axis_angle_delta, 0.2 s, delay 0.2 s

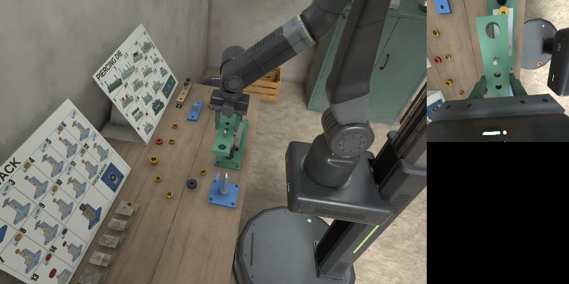R 399 -41 157, 0 0 -100, -100 4 0, 50. Base. Camera 381 665 775, 6 -71 -70, -99 -14 6

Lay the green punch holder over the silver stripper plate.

position: -2.5 -8.4 0.5; rotation: 0.03 0.15 -0.99 1.6; gripper: 3.9
base: 0.0 0.0 0.0
